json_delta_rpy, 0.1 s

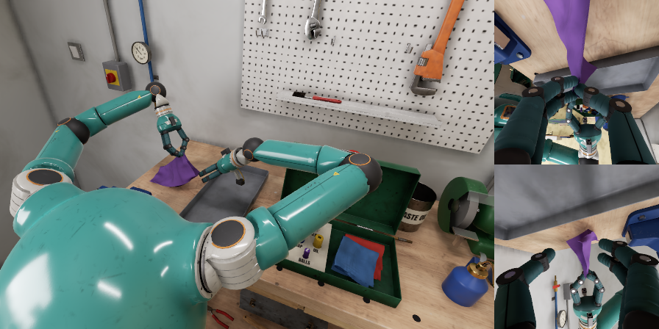R 463 -8 123, 22 70 -68, -93 36 6, 62, tips 0 -40 146, 12 39 147, -12 39 147. L 495 133 155, -24 -48 -84, 89 -45 0, 0, tips 0 5 143, 12 -6 145, -12 -5 144. Base. Camera -231 -333 665, 80 23 -55, 30 -95 5

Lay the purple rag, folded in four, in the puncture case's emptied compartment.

{"right": {"position": {"x": 4.4, "y": 6.2, "z": -1.1}, "rotation": {"roll": 0.9, "pitch": -0.6, "yaw": 2.5}, "grip": 0.53, "index": {"index_x": 0.0, "index_y": 1.4, "index_z": 0.0}}}
